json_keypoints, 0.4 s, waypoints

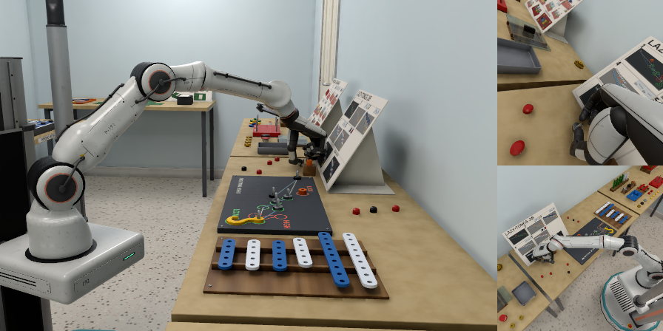R 484 702 1, 3 5 -100, 54 84 5, 7, tips 24 46 155, 25 88 157, 9 62 105, -14 57 94, -30 56 84. Base. Camera 937 -797 372, -40 89 -24, 91 41 1
{"arm": {"points": [480.3, 696.8, 120.7, 476.5, 691.0, 0.2, 491.2, 713.6, 1.6], "thumb": [24.0, 46.4, 154.9], "index": [24.9, 87.7, 156.6], "middle": [8.8, 61.8, 105.1], "ring": [-14.1, 56.7, 93.8], "little": [-30.3, 55.9, 84.0]}, "base": [0.0, 0.0, 0.000]}

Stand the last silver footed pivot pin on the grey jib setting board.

{"arm": {"points": [481.0, 696.3, 120.0, 479.0, 693.1, -0.4, 490.0, 710.2, 0.7], "thumb": [24.0, 52.3, 154.9], "index": [25.2, 79.5, 156.9], "middle": [8.4, 62.2, 105.6], "ring": [-14.2, 56.7, 93.7], "little": [-29.8, 55.9, 83.6]}, "base": [0.1, 0.0, 0.000]}
